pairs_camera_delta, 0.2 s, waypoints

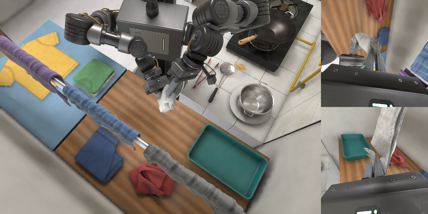R 25 -10 841, 44 90 -4, -76 35 -54, 4. L 37 -57 684, -45 63 63, -67 23 -71, 7. Base. Camera 1751, -1 -38 -93

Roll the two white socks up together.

R: position x=+0 y=-1 z=-1 rotation rx=+3.7 ry=+9.6 rz=-1.2 grip=-4 | L: position x=-1 y=+1 z=+2 rotation rx=-0.1 ry=-0.1 rz=+0.0 grip=-1 | base forward=+0 left=+0 turn_left=+0.0
